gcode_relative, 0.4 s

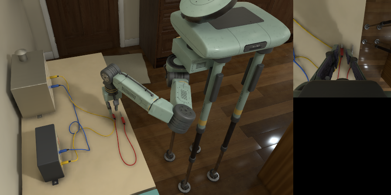R 586 13 916, -1 -10 -100, -100 2 0, 21. Base. Camera 780 910 1859, -28 -67 -69, -93 36 3

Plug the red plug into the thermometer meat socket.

G91 G1 X-1.2 Y-9.2 Z-31.4 A0.1 B0.0 C1.3 S20.9
